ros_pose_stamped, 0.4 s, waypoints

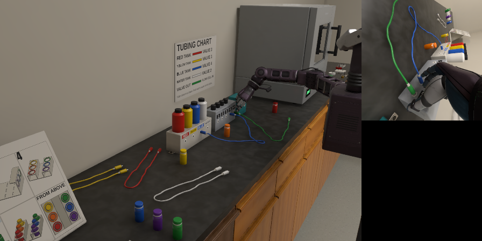R 612 -300 86, 50 -14 -86, -3 98 -17, 56, tips 12 -1 105, 15 81 106, 3 55 98, -8 34 56, -18 33 50. Base. Camera -99 1317 653, 52 -78 -35, -83 -56 1
pose: {position: {x: 0.6116, y: -0.3002, z: 0.0856}, orientation: {x: -0.035, y: 0.963, z: -0.080, w: 0.257}}
gripper: {position: 0.0556}
thumb: {thumb_x: 0.0123, thumb_y: -0.0007, thumb_z: 0.1055}
index: {index_x: 0.0154, index_y: 0.0806, index_z: 0.1064}
middle: {middle_x: 0.0034, middle_y: 0.0546, middle_z: 0.0984}
ring: {ring_x: -0.0081, ring_y: 0.0337, ring_z: 0.0556}
little: {little_x: -0.0182, little_y: 0.0327, little_z: 0.0503}
base: {forward: 0.0000, left: 0.0000, turn_left: 0.000}

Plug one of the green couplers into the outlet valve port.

pose: {position: {x: 0.6114, y: -0.3002, z: 0.0857}, orientation: {x: -0.035, y: 0.963, z: -0.080, w: 0.257}}
gripper: {position: 0.0806}
thumb: {thumb_x: 0.0123, thumb_y: -0.0101, thumb_z: 0.1036}
index: {index_x: 0.0190, index_y: 0.0889, index_z: 0.1041}
middle: {middle_x: 0.0052, middle_y: 0.0892, middle_z: 0.1051}
ring: {ring_x: -0.0082, ring_y: 0.0338, ring_z: 0.0549}
little: {little_x: -0.0179, little_y: 0.0325, little_z: 0.0497}
base: {forward: 0.0001, left: 0.0000, turn_left: 0.000}
